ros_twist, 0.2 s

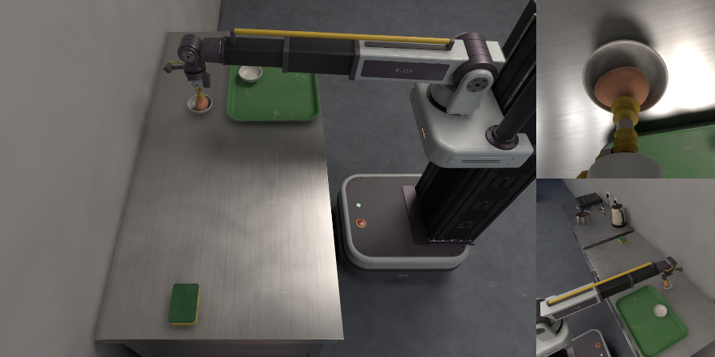R 858 -58 59, 0 0 -100, 0 -100 0, 0. Camera 616 907 990, 1 -56 -83, -100 0 -1

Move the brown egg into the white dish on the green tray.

twist: {linear: {x: -0.001, y: 0.002, z: -0.035}, angular: {x: 0.00, y: 0.00, z: 0.00}}
gripper: {position: 0.000}
